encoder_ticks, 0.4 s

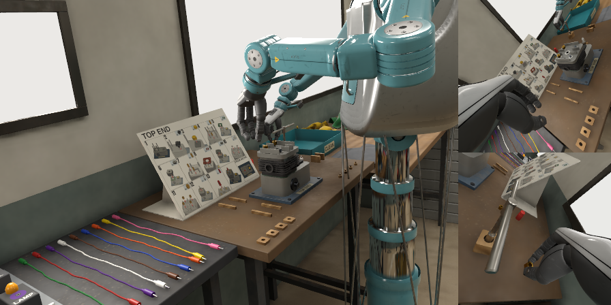R joints 12 66 -40 71 115 -33 -67, 383 -481 75, 0 0 -100, 84 54 0, 2, tips 15 33 124, 16 56 126, 7 44 64. L joints 27 67 -33 118 82 -60 -20, 391 269 276, 0 0 -100, -57 82 0, 18, tips 15 -30 124, 21 -63 126, 4 -63 126. Torso joints 510. Base. Camera 299 1221 498, 16 -95 -26, -99 -14 -10
2183,2797,1595,2854,3351,1675,1288,2,15,33,124,16,56,126,7,44,64,2360,2813,1678,3385,2979,1361,1821,18,15,-30,124,21,-63,126,4,-63,126,510,0,0,2048

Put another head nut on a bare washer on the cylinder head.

2179,2957,1572,3089,3262,1734,1546,0,17,44,121,18,46,122,7,45,63,2360,2813,1678,3385,2979,1361,1820,19,15,-30,124,21,-63,126,4,-64,126,510,0,0,2048
